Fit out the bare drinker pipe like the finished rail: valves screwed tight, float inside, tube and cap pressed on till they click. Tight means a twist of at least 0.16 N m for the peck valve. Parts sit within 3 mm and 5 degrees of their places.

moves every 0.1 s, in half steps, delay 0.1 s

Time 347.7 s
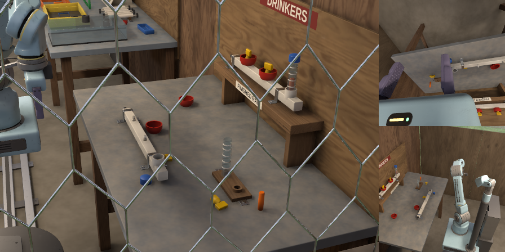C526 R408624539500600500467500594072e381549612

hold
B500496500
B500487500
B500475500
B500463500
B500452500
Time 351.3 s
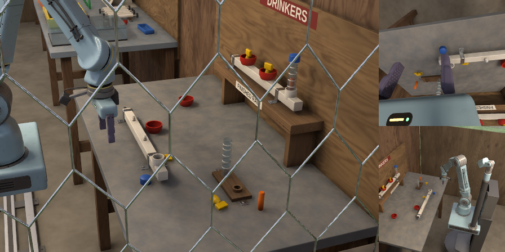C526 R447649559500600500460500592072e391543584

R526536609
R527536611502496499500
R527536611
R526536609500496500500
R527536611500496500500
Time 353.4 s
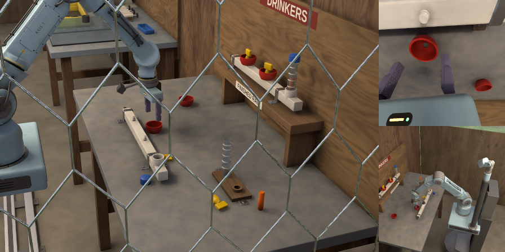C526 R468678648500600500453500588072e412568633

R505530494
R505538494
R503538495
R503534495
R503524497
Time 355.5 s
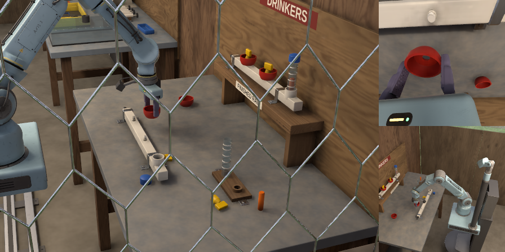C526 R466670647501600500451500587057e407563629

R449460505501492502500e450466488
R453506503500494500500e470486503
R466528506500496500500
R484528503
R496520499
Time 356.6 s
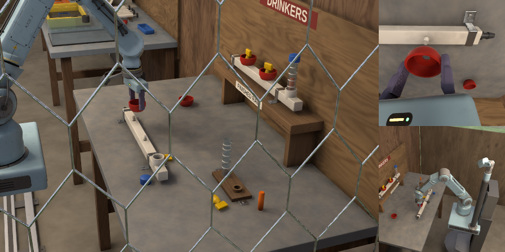C526 R453671647500600500447500585057e401559628

R489530493
R495530497
R498526499
R500518500
R500510500
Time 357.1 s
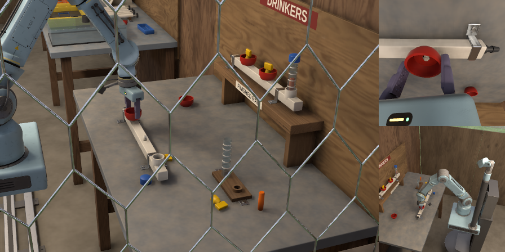C526 R451678646501600500447501585057e403561630

R500504500
R500502500
hold
hold
R500500500500500500510
hold
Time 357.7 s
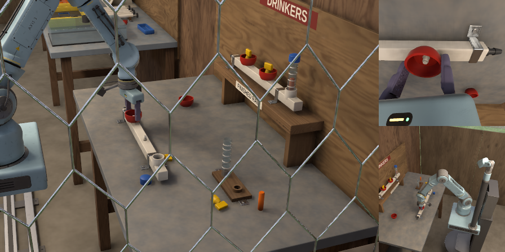C526 R452679646501600500447501585057e404562630

hold
hold
hold
hold
R499478502
R500458500499500502496
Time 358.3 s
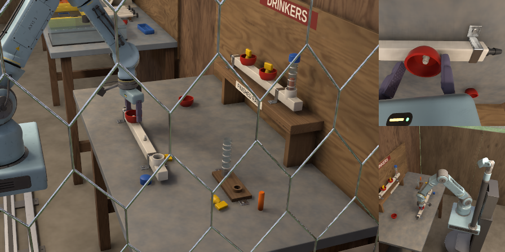C526 R451677646501600500447501585067e403561630

R519454467492508515500
R547464432483516528493
R561484411480520537500
R563502408479520542500
R564514408481520543500
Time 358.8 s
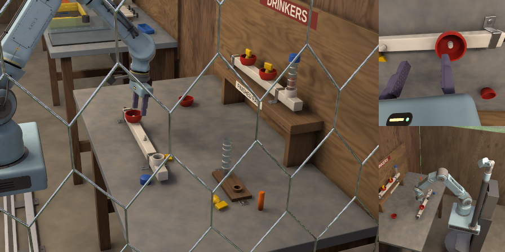C526 R461669631478597489457500590058e415566626

R563520408483522542500
R559526412485522540500
R560532415487520539497e600598464
R553536426491516532500e587596462
R544538439494512523500
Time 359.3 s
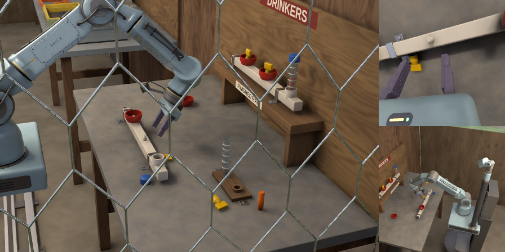C526 R478676607441580485475500597058e442591617

R529530458498506513500
R519522473498504509500
R509512487
hold
R500502500
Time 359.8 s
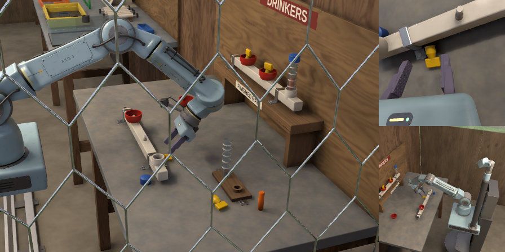C526 R484682598433573486480500598055e450600612

hold
R500500500
hold
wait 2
R501518496500500500490
R501536489500500500489
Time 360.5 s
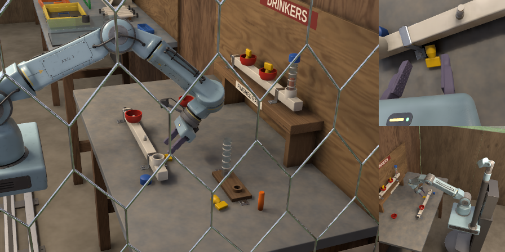C526 R484683598433573486480500598055e450601612

R501538489
R502530493
R501518496
R501508498
R499502498
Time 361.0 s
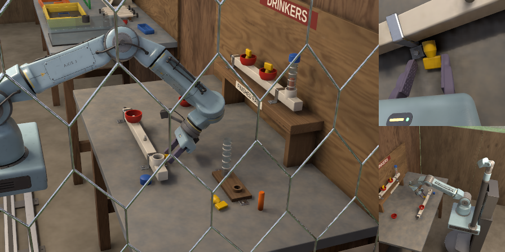C526 R484691596433573486480500598044e452605611

hold
hold
R500500500500500500482
hold
hold
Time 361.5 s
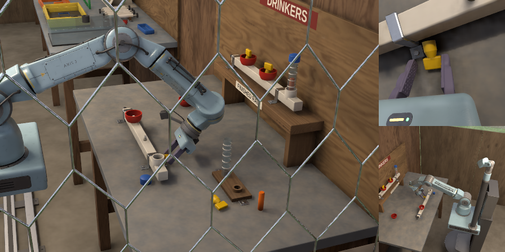C526 R484691596433573486480500598039e452605611

hold
hold
hold
R500500500500500500493
R500500500500500500504
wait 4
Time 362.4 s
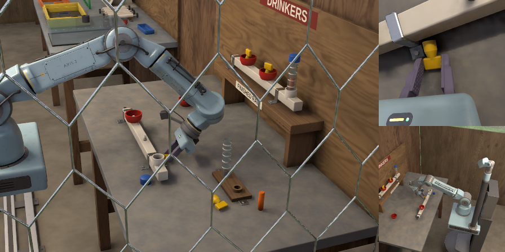C526 R484691596433573486480500598031e452605611

hold
hold
R501478504501498498500
R503456512502492493500
R506442536507478475500
R508440562513462459500
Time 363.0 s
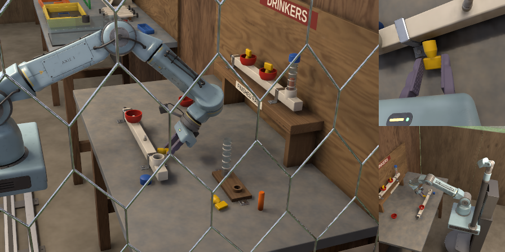C526 R485683600441579483472499596031e447597613

R503442572519454453500
R496454570525452451500e412398528
R488462564530452454500e410404514
R478464561534452454500e415408488
R472468552540452459500
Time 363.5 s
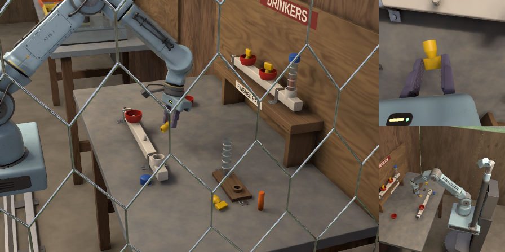C526 R483671618489599490433500574031e424569618

R467470550542450460500
R468476539541456469500
R473484529536464479500
R478486523532468482500
R477488521531470485500
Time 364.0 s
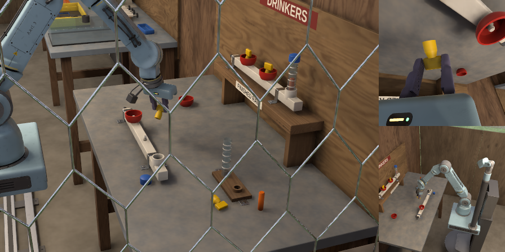C526 R475665628513596526410500543031e415555598

R478490517530472489500
R482492516531472491500
R481492514531472493500
R477494513532472495500
R471496515534470496500
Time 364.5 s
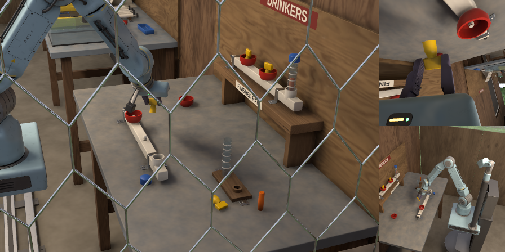C526 R468662633510583555402500518031e420557574

R469496515537468497500
R462500513539468499500
R448506515542466502500
R445506512537470504500
R456506507526480503500
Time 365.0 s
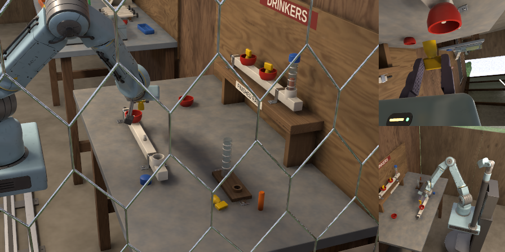C526 R455663637490558581401501487031e431573548

R470506505515488502500
R488504501
R496502501
hold
hold
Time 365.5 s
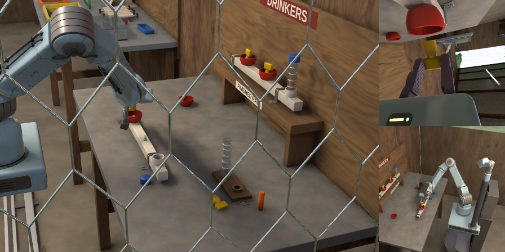C526 R452664638486554583401501483031e433578544

R501512504501500502500
R502524508501500504500
R502528506
R501524502
R500516500
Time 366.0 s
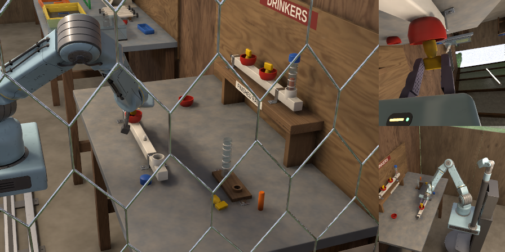C526 R452669639485553583401499483031e437583543

R501512502
R500510500e507506504
R500510500
R500508500
R500506500
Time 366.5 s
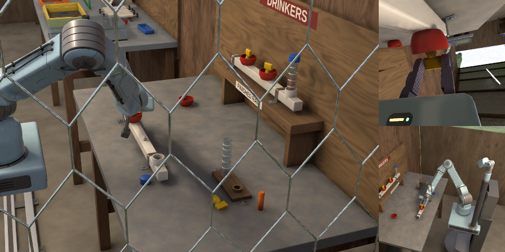C526 R452672639485553583401499483031e439586543

hold
hold
R500502500500500500514
R499500498
R493498498491492498500
R488498495480484497500
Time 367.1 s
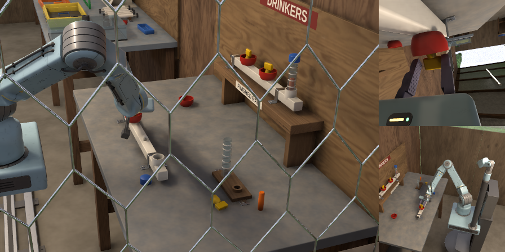C526 R452672639485554583402499483045e439583545

R490500495468472491500
R498502492458462485500
R502500491450454479500
R505498488450446473500
R509498487455436467500
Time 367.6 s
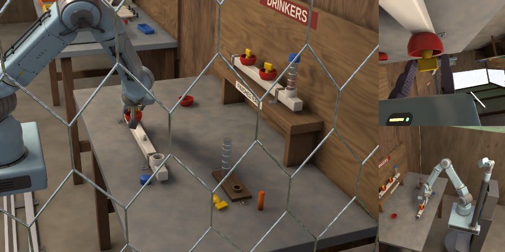C526 R450672637471581551413500451045e429564578

R511500488460428464500
R514500492470422463500
R517500493477414463500
R519500494486414467500
R516500499493418471500
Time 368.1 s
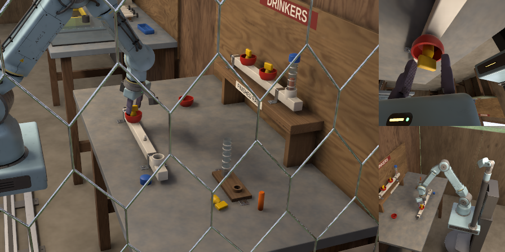C526 R454672634483598506468500405045e422559595

R515500500497432476500
R509500503499448482500
R507500502501468489500
R504500501501486496500
hold
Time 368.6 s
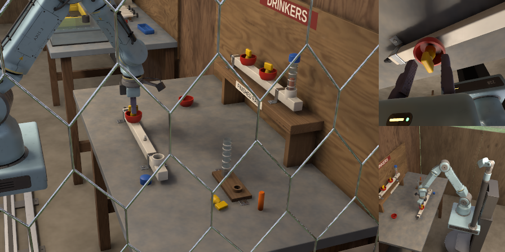C526 R457672634500600500518500402045e420558596

hold
R496502516500502500485e494500516
R493502527500502500475
R495502525500500500500
R499500511500500500473
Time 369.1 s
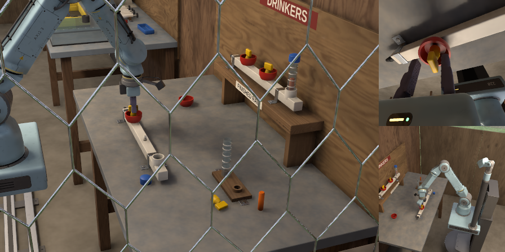C526 R456673638500600500518500402020e420559599

hold
hold
R500500500
R500500500500504500500
R498500501500522500500
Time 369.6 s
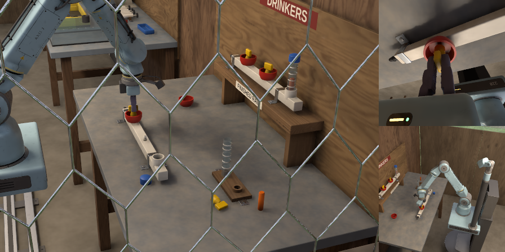C526 R456673639500600500517500401009e420559600

R498500501502544499500
R496500501502570499500
R496500501502592499500
R494500502502602499500
R495500504502602499500
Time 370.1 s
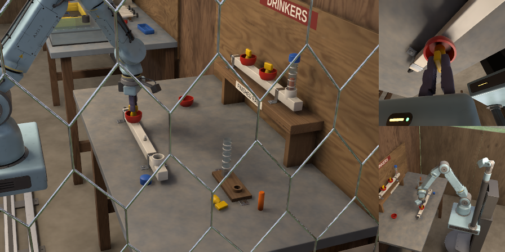C526 R455673638500600500457500410009e416557605

R497500503502604499500
R497500505502604499500
R497500505502602499500e477500536
R497500505502602499500
R500502506502602499500
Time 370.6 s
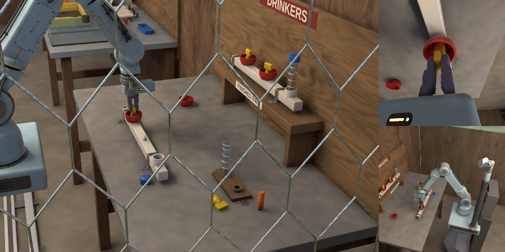C526 R454673639500600499400500496009e410557614

R500502506502602499500
R501502504502602499500
R501502504502602499500
R503502503502602499500
R503502503502602499500e480508537
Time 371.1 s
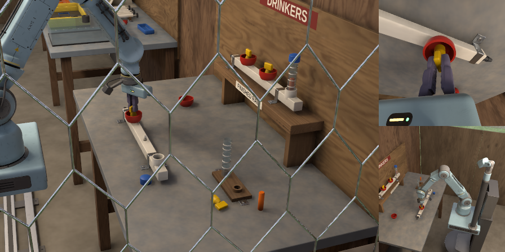C526 R455673640499600499434500575009e405558623

R504502501502604499500
R504502499499604498500
R504502499500604500500
R505504496500604500500
R503504495500602500500
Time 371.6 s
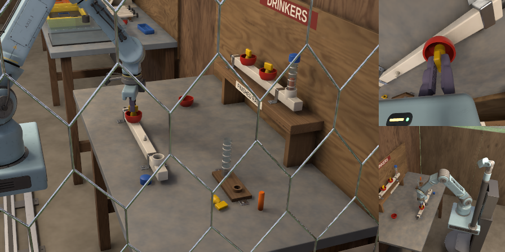C526 R456673641499600500526500597008e400561633

R503504495500604500500e480522546
R502504493498602501500
R502504491498602501500
R500504492498604501500
R499506490498604501500
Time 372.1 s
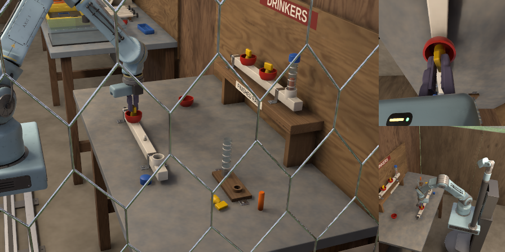C526 R457672640500600500597500522008e394568645

R497506490499602502500
R495506491499602502500
R495506489498604501500
R493506490498602501500
R493506490499604502500e481554549
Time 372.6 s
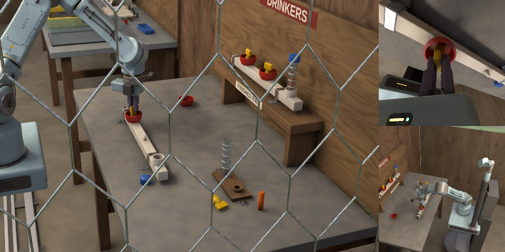C526 R457672639501600501572500431008e389578656

R491506492499598502500e484554544
R491506492499578502500
R492506494499554502500
R494506493499528502500
hold
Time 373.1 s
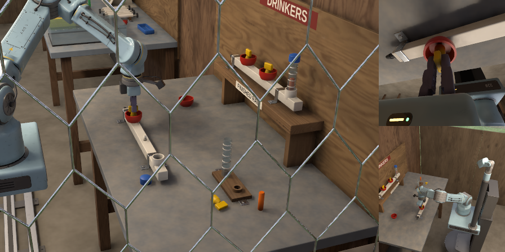C526 R457672639501600501518501402009e386587664

R494506495
hold
R494506495499498502511
hold
hold
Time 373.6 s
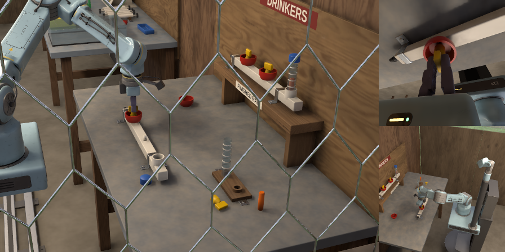C526 R456673639501600501517500402016e386587664

hold
R499500498500498500524
R504500493500490500500
R511500488500478500500
R517500487500454500500
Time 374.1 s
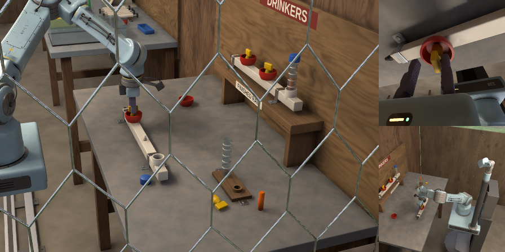C526 R457673637500600500530500405044e388586663

R517500489500430500500
R516500497500410500500
R515500508500400500500
R511498516500394500500
R507498517500394500500
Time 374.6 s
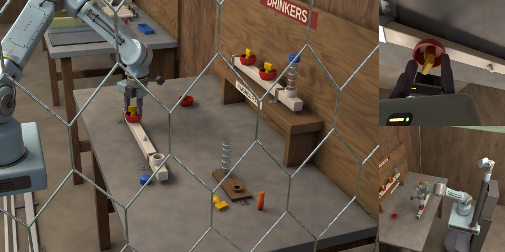C526 R461673637500600500590500455044e395576652

R504498520500394500500
R500500521500394500500e514472464
R496500520500394500500e511474467
R492498517500396500500e511476466
R490498515500396500500e512474463
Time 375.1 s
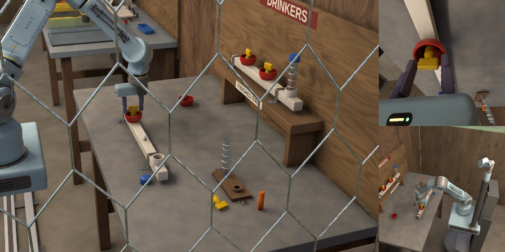C526 R460673643500600500579500561044e398568642

R486500515500396500500e512476463
R483500511500396500500e510478464
R481500506500394500500e510478462
R482498501500394500500e510478462
R481498499500396500500
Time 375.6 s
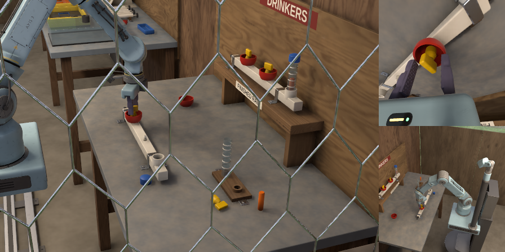C526 R455673645500600500490500599044e401561631

R480500496500396500500
R481500491500394500500
R484500488500394500500
R487500485499394498500
R490500482499396498500
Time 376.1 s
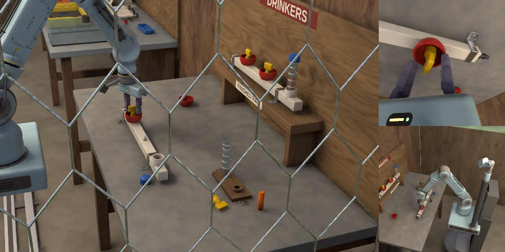C526 R451673642500600500415500553044e405557620

R494498481500394500500
R499500482498394501500
R503500480498396499500
R505500482500396500500
R509500483500396500500e521500465
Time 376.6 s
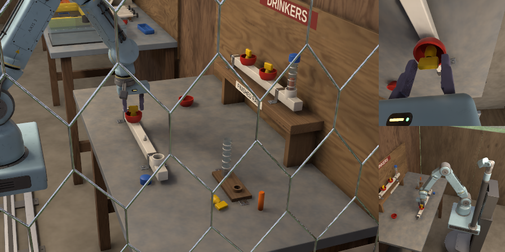C526 R451673637500600500410500455044e411555608

R514500485500394500500
R516500489500396500500
R520500490498396501500
R518500497498398499486
R512500513500418500500
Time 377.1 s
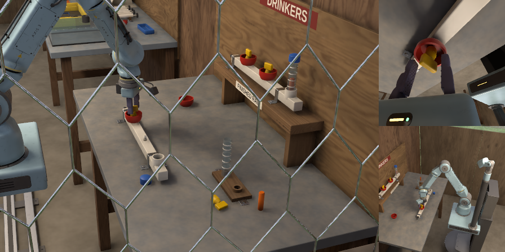C526 R455673634500600500489500401044e418557599

R507500525500440500476
R502500522500468500500
R501500510500492500482
R501500504500500500500
hold
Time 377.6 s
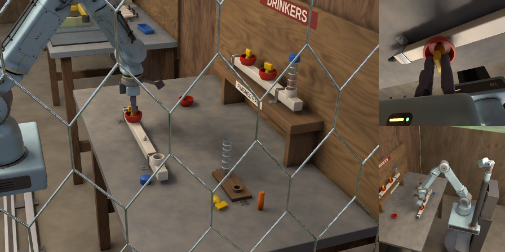C526 R456673638500600500518500402009e421559598

R500500500
hold
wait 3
R498500501500522500500
R498500501500548500500
R496500501500572500500
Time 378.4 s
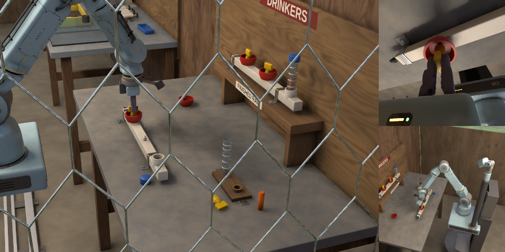C526 R456673638500600500506500400009e420559600

R496500501502592501500e477494530
R494500502502600501500
R495500504502604499500
R497500503502602499500
R497500505502602501500
